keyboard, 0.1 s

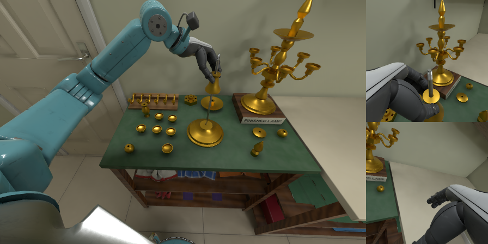R 448 193 92, -9 99 10, 76 0 65, 96, tips 15 -12 123, 21 106 124, 4 106 125. L 99 212 405, 50 81 -31, -52 -1 -86, 18, tips 16 -30 124, 24 -62 125, 6 -64 125. Base. Camera 488, 0 72 69, 100 0 0

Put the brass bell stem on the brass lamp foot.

L> f22 x15
